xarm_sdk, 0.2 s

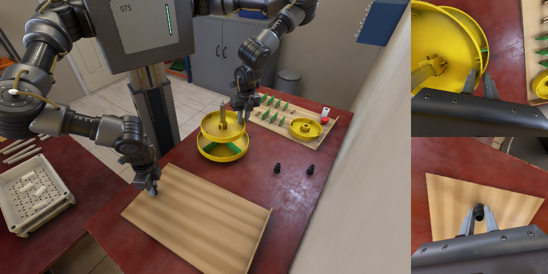R 460 -200 40, 0 0 -100, -81 59 0, 22. L 405 242 130, 1 -1 -100, 24 97 -1, 18. Base. Camera 938 -217 679, -65 34 -68, 50 87 -5
right.set_servo_cartesian([460.1, -200.5, 39.9, -179.9, 0.1, -125.9])
right.set_gripper_position(169)
left.set_servo_cartesian([405.2, 242.1, 130.3, -179.6, 0.6, 166.2])
left.set_gripper_position(142)
base.move(0.0, 0.0, 0.0)

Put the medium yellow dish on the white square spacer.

right.set_servo_cartesian([460.2, -200.4, 36.8, -179.7, 0.2, -125.9])
right.set_gripper_position(0)
left.set_servo_cartesian([405.0, 242.3, 130.3, -179.6, 0.6, 166.2])
base.move(-0.1, 0.0, 0.0)
